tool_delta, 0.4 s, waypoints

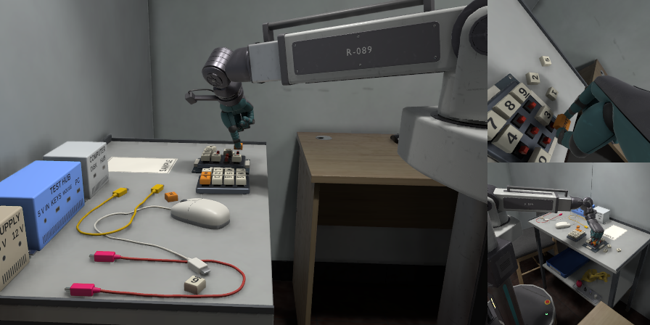R -10 290 1119, 24 97 -1, 5 -1 100, 0, tips 15 33 121, 16 63 122, 7 33 70, -8 29 64, -17 31 56. Base. Camera 350, 0 29 96, 100 -2 0

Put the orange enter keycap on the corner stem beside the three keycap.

R502500506499500502499t501504499i501496499m500500501r500500499l500500501 B500500500
